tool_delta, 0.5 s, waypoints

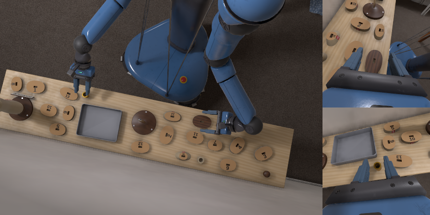R -354 1308 190, -17 64 -75, -98 0 22, 41. L 197 1315 51, -76 64 10, 12 0 99, 72. Base. Camera 1389, 0 100 9, 100 0 0

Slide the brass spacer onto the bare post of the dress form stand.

R484498530501500499500 L500500500 B500500500
